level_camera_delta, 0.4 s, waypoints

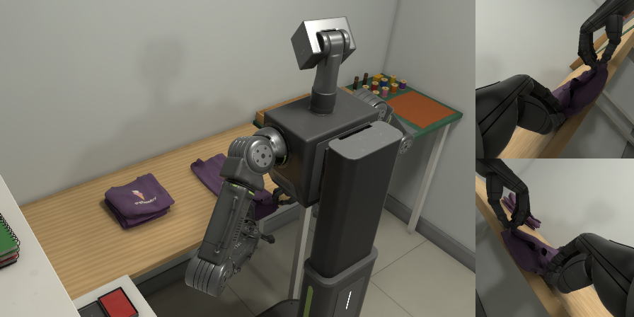R 177 1161 1334, -59 78 22, -74 -63 24, 1, tips 13 35 103, 17 48 105, 4 49 105, -11 44 103, -24 46 92. L 73 1163 1257, -3 78 62, 1 62 -78, 0, tips 14 -35 103, 18 -47 105, 4 -48 104, -11 -43 103, -23 -45 92. Base. Camera 1181, 2 59 81, 100 -3 0

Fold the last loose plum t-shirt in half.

R485447519502501487499t502515493i500491496m500495498r500500500l501501500 L486445521490499505499t501485493i499511496m500504498r500500500l500501500 B500500500
